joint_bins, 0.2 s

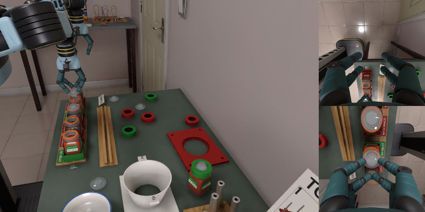R joints 109 17 -105 115 103 -75 -86, 339 6 127, 0 0 -100, -100 0 0, 25, tips 19 -21 131, 19 21 131, -19 8 127, -19 -8 127. L joints 93 74 -79 127 -81 101 52, 374 269 191, 0 0 -100, 100 -2 0, 42, tips 19 29 131, 19 -30 131, -19 -29 131, -19 29 131. Torso joints 653. Base. Camera 452 -888 538, 23 83 -51, 97 -25 2

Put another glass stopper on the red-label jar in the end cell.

129 127 130 127 130 126 128 24 128 128 128 128 128 128 128 128 128 128 128 128 128 132 129 127 128 129 123 95 128 128 128 128 128 128 128 128 128 128 128 128 128 128 128 128
